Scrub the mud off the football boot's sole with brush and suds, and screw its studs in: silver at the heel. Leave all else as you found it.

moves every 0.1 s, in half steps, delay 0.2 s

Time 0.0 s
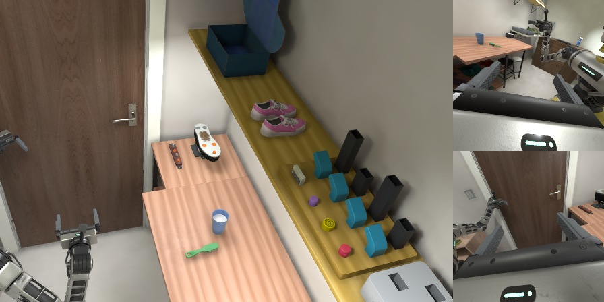C541 R410807491469507595595498531110e411873429 L323826574576507436436499424110e244870569

hold
R500498500 L500498500
R500490500e500490500 L500490500e500490500
R500478500e500478500 L500478500e500478500
R500468500e498468501 L500468500e500468500
R500460500e500460500 L500460500e500460500
R500452500e503452498 L500452500e501454502
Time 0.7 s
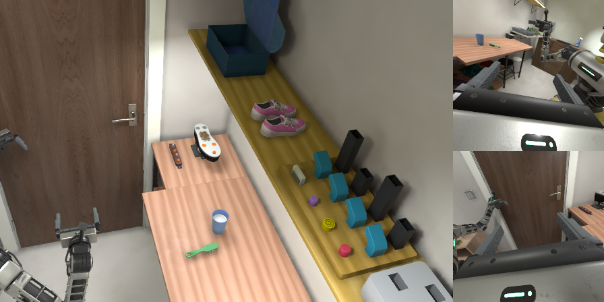C541 R410803491469507595595498531110e411868429 L323823574576507436436499424110e245866569

R500450500e503450498 L500450500e501454502
R500452500e502454499 L500454500e501456502
R500458500e500458500 L500458500e500458500
R500460500e500460500 L500458500e500458500
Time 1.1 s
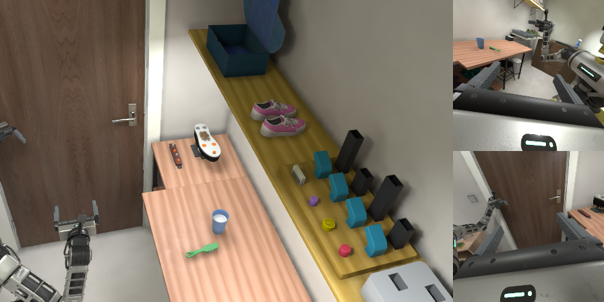C541 R410793492469507595595498531110e412857428 L323812574576507436436499424110e245856570

R500458500e500460500 L500458500e500458500
R500458500e500458500 L500458500e500458500
R500458500e500458500 L500458500e500458500
R500460500e498460501 L500460500e499460498
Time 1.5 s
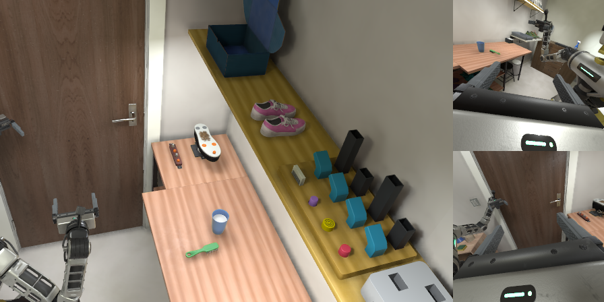C541 R410783492469507595595498531110e412848428 L323803574576507436436499424110e245847570

R500460500e498460501 L500460500e499460498
R500460500e500460500 L500460500e500458500
R500458500e500460500 L500458500e500460500
R500460500e500460500 L500460500e500460500
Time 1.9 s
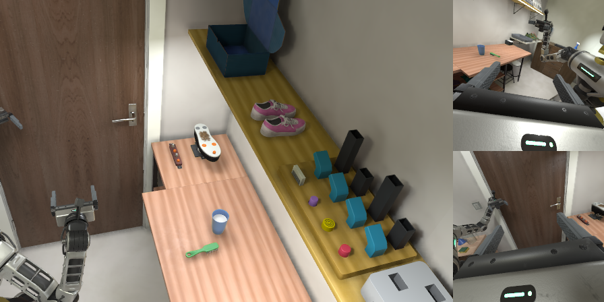C541 R410774492469507595595498531110e412839428 L323794574576507436436499424110e245837570

R500458500e500460500 L500458500e500460500
R500458500e500458500 L500460500e500460500
R500460500e498460501 L500460500e499460498
R500460500e498460501 L500460500e499458498
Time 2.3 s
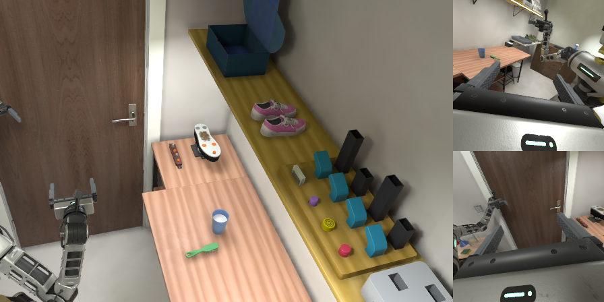C541 R410765492469507595595498531110e412830428 L323785574576507436436499424110e245828570

R500460500e498460501 L500460500e499458498
R500466500e496466501 L500466500e498462497
R500478500e494476502 L500478500e498472497
R500488500 L500488500
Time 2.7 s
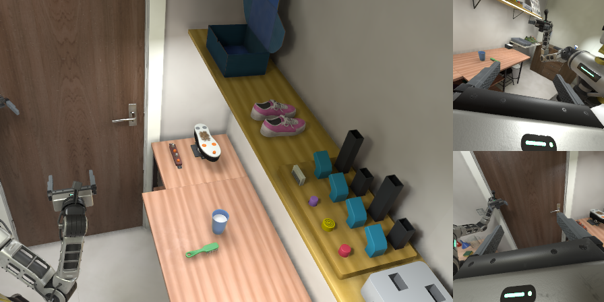C541 R410756492469507595595498531110e411821429 L323776574576507436436499424110e245819569

hold
hold
B502500497
B506500487
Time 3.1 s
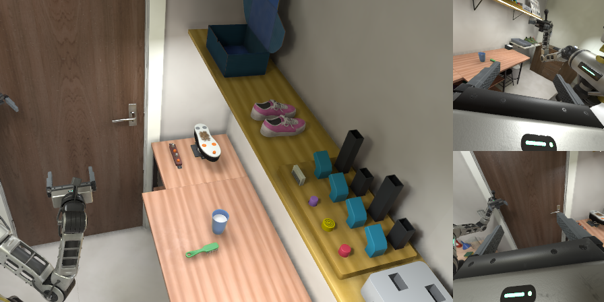C541 R410754492469507595595498531110e411820429 L323774574576507436436499424110e244818569

B512500472
R503502500 L503500500 B519499458
B525499447
R502500499 L504500499 B529498438
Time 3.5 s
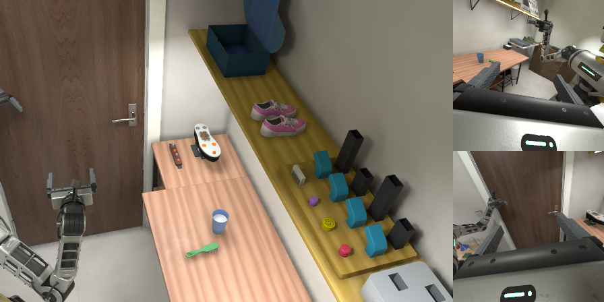C541 R413754488475507596597498526110e410820424 L331774575572507431431499427110e255818577

B532498431
R502500499 L502500499 B533498428
B533498428
R500500500 B531498432
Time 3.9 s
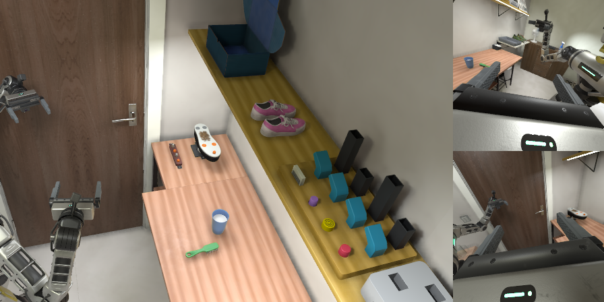C541 R423754475494507600600498506110e407820413 L359774577558507419418499442110e286818594

B528498438
B524499447
B519499457
B513499471
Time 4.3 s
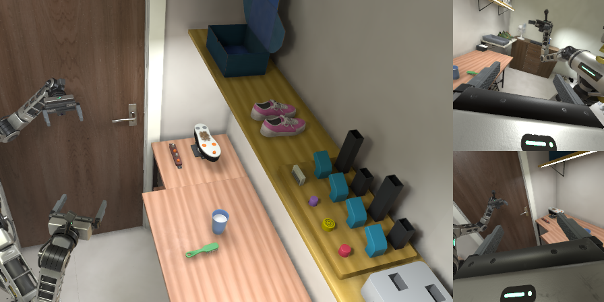C541 R430754461514507599599498486110e402820403 L388774573540507409408499460110e318818604

B507500485
R500498503 L496498501 B504500495
B509500495
B518500490
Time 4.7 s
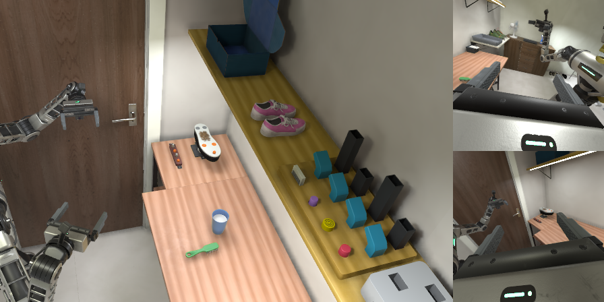C541 R432754455521507597598498479110e400820401 L398774570533507406406499467110e328818606

B529500483
B538499477
R502502499 B545499473
B552499469
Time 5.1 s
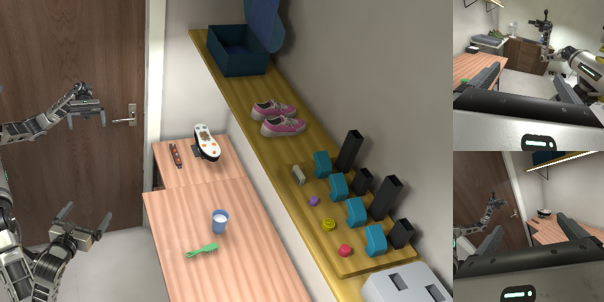C541 R438754455525507597597498475110e406820403 L408773571530507405405499470110e343818611

L503500500 B558498465
B562498462
B565498461
B567497460
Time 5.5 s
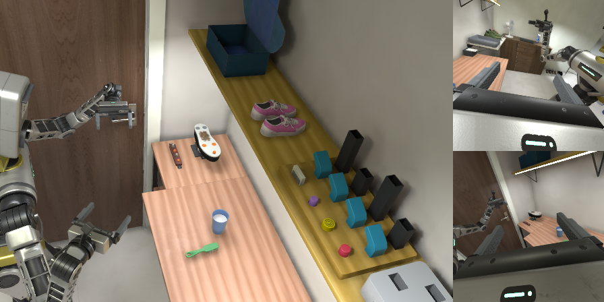C541 R455754455535507594594498465110e418820406 L437774574520507402402499480110e378818620

B568497459
R502500499 B568497459
B566498460
B562498462
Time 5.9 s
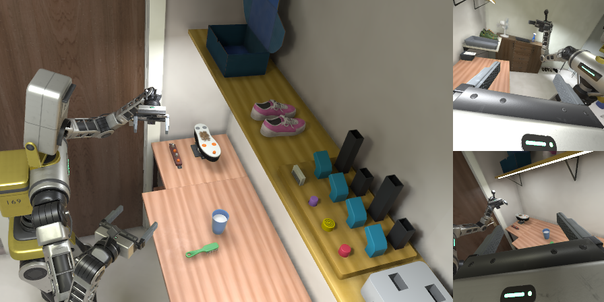C541 R476754452546507589589498454110e433820408 L473774572508507401400499492110e420818625

L499500498 B558498465
B552498468
B545499472
B538499477
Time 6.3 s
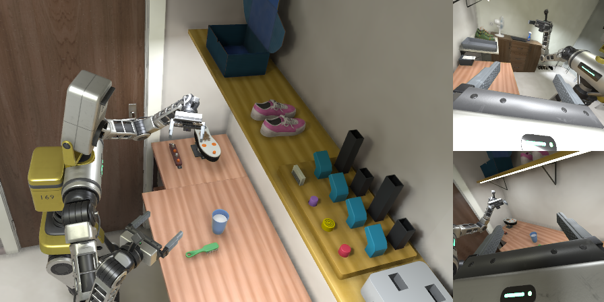C541 R494754447556507583583498444110e446820408 L505774566496507400400499504110e457818625

B530499483
R498500501 L498500501 B521500488
B511500493
hold
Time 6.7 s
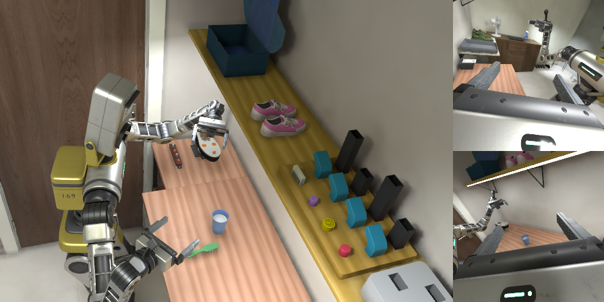C541 R505754443561507579579498439110e453820407 L523774561490507401401498510110e477818624

hold
hold
hold
hold
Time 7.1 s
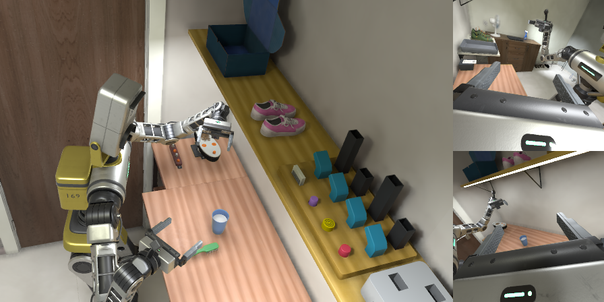C541 R505754442561507579579498439110e454820407 L525774561489507401401499511110e477818624

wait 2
L500502497501500502500
L501510492504500505500
L504518482507502512500
L507530472513502520500e510502487
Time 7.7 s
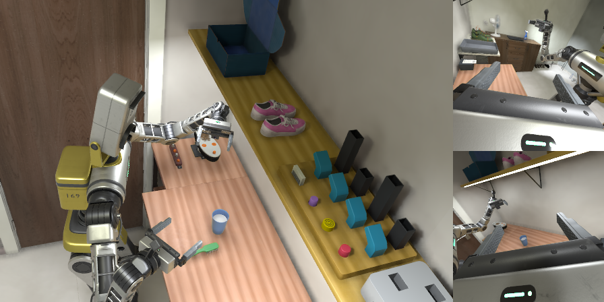C541 R505754443561507579579498439110e454820407 L525774560489508401401498511110e478818624

L508542461519500526500e512504483
L507552452523500530500e513504480
L504560445528500537500e515502476
L502572439533498540500e518502474
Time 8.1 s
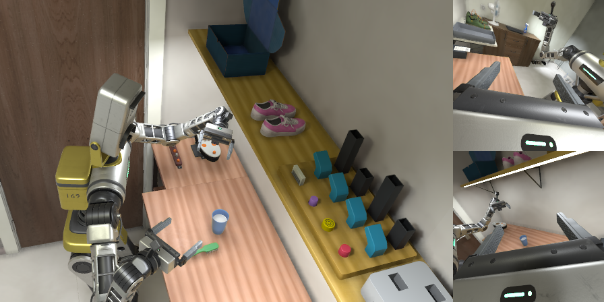C541 R505754443561507579579498438110e454820407 L526782553486517402403480510110e480818620

L499582436538496544500e518502471
L494590432544494545500e520502467
L489596431549492546500e522500463
L484602432554488545500e523500460
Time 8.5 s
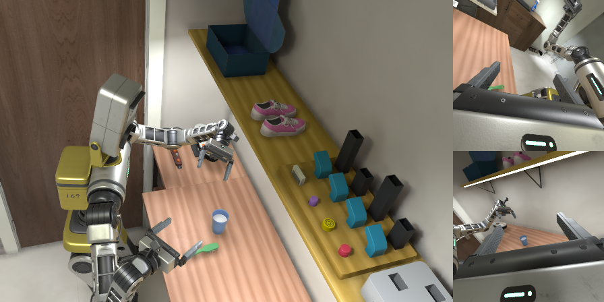C541 R505754443561507579579498438110e454820407 L527798540479536409414449499110e484819614

L479606436560482543500e523498458
L474610442565478537500e521498454
L472608449567474530500e520496453
L470606457568470524500e520494453
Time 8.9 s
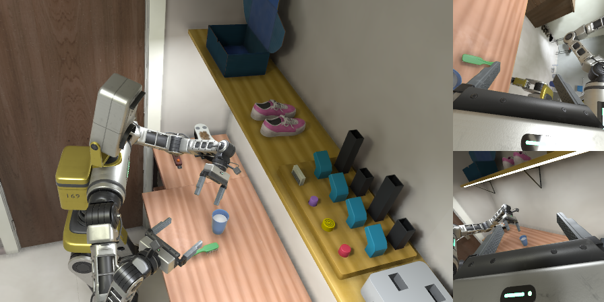C541 R505754443561507579579498438110e454820407 L523821525471563428437431465110e489819604

L472604469569466516500e518494451
L476598478569462506500
L479590486566458495500
L484582492561456485500
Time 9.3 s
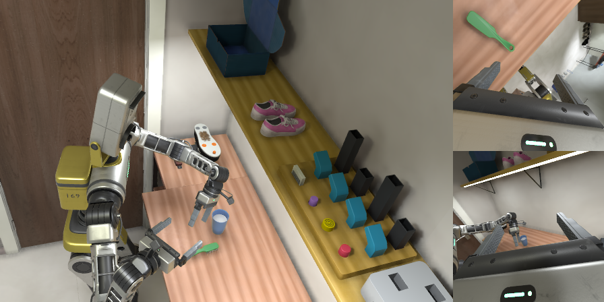C541 R505754443561507579579498438110e454820407 L516845517473588461461453421110e493818593

L492572499555458477500e511490452
L498560501549458468500e511486454
L505548504542460459500e508488454
L511538504534462455500e505490456
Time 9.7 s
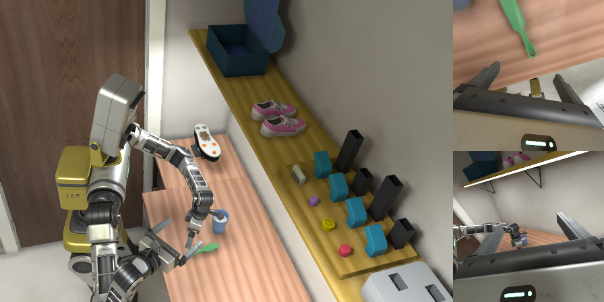C541 R505754443561507579579498438110e454820407 L514862515492600498487497401110e496816583

L515528504524466452500e504488459
L517520502518470451500e501490462
L517512500513474450500e500492463
L519504498507478452500e500490467
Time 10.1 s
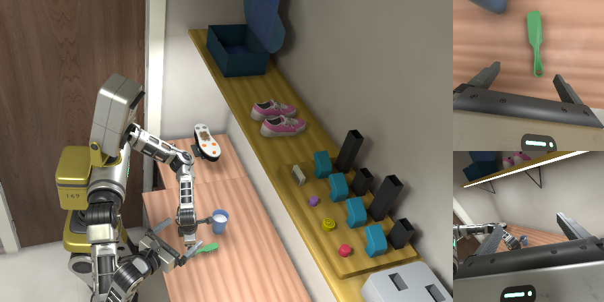C541 R505754443561507579579498438110e454820407 L516870516523594524518520404110e496814573

L518500497502484456500e500492473
L516498495499488458500e499492476
L512496493495490464500e499492478
L512494493496492471500e500494483
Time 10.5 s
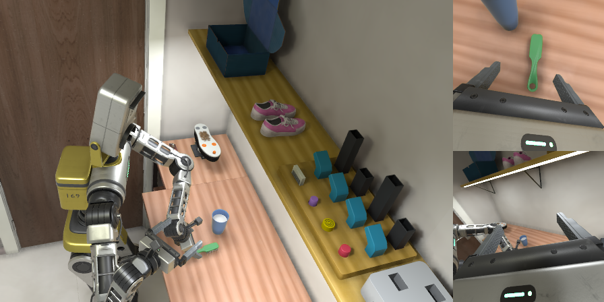C541 R505754443561507579579498439110e454820407 L520871515550580533539514409110e496812567

L509494496496496478500e499496486
L506496495497498482500e500494490
L503496498497498490500e500498493
hold
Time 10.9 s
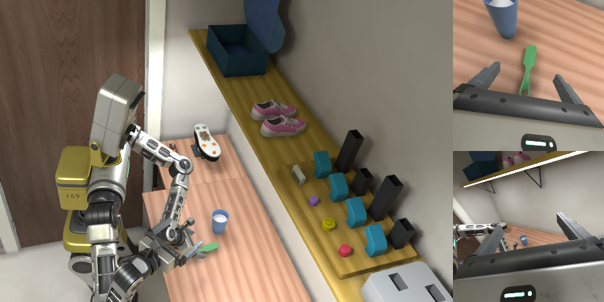C541 R505754443561507579579498439110e454820407 L523870514564569534545502411110e496810564

L500500500500500500500
hold
hold
L504514502e500496497
L506530505500502500492e501492492
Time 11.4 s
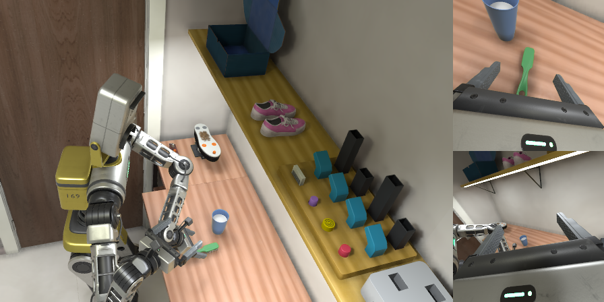C541 R505754443561507579579498439110e454820407 L523869514566567534545500411110e496811563

L508536507e498500494
L509536506500500500460
L506532505
L505528504500500500467
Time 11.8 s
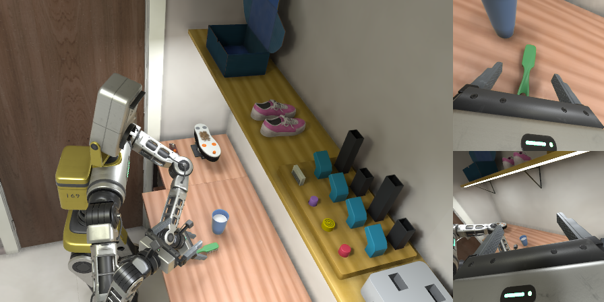C541 R505754443561507579579498439110e454820407 L525877515567567533545500411072e495811562

L505524504
L506522501
L504520502
L504516502
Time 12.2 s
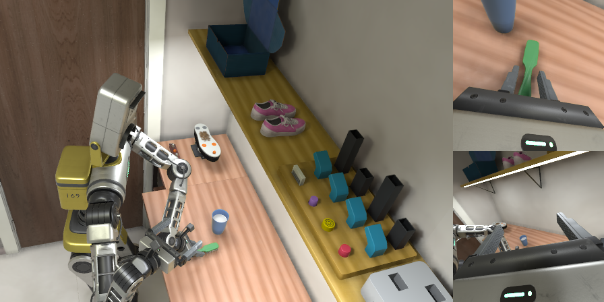C541 R505754443561507579579498439110e454820407 L526882516567567534545500411039e494814562

hold
L500502500
L500500500500500500461
L500500500
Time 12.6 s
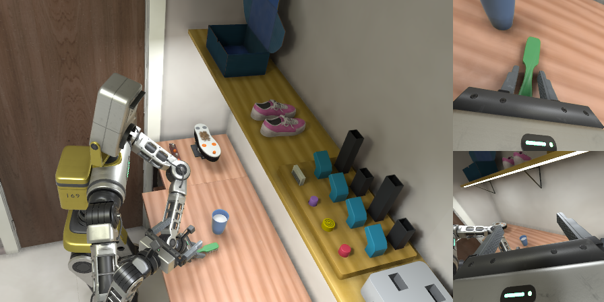C541 R505754443561507579579498439110e454820407 L527884516567567534545500411039e494814562

hold
hold
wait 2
L497482500
L496464498
